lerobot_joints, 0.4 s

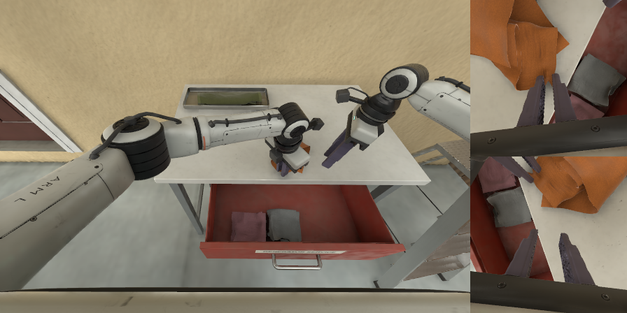R joints 64 55 -63 93 84 -90 -29, 486 -290 882, 0 18 -98, 89 -45 -8, 36. L joints 74 -12 -91 58 70 -72 15, 488 -160 815, 15 -16 -98, -84 -53 -4, 13. Torso joints 366. Base. Head 0 52. Camera 145 0 1328, 62 0 -79, 0 -100 0
{"right_j1.pos": 63.7, "right_j2.pos": 55.1, "right_j3.pos": -63.2, "right_j4.pos": 92.9, "right_j5.pos": 84.1, "right_j6.pos": -89.6, "right_j7.pos": -28.7, "right_grip.pos": 29, "left_j1.pos": 73.7, "left_j2.pos": -12.3, "left_j3.pos": -91.5, "left_j4.pos": 58.2, "left_j5.pos": 69.8, "left_j6.pos": -72.2, "left_j7.pos": 14.7, "left_grip.pos": 10, "t1.pos": 366.3, "forward.pos": 0.0, "left.pos": 0.0, "turn_left.pos": 0.0, "pan.pos": 0.1, "tilt.pos": 51.9}

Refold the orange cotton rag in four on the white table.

{"right_j1.pos": 63.8, "right_j2.pos": 55.1, "right_j3.pos": -63.2, "right_j4.pos": 92.7, "right_j5.pos": 84.1, "right_j6.pos": -89.6, "right_j7.pos": -28.8, "right_grip.pos": 28, "left_j1.pos": 73.7, "left_j2.pos": -12.6, "left_j3.pos": -91.9, "left_j4.pos": 57.8, "left_j5.pos": 69.3, "left_j6.pos": -72.2, "left_j7.pos": 15.2, "left_grip.pos": 8, "t1.pos": 366.2, "forward.pos": -0.1, "left.pos": 0.0, "turn_left.pos": 0.0, "pan.pos": 0.1, "tilt.pos": 52.1}
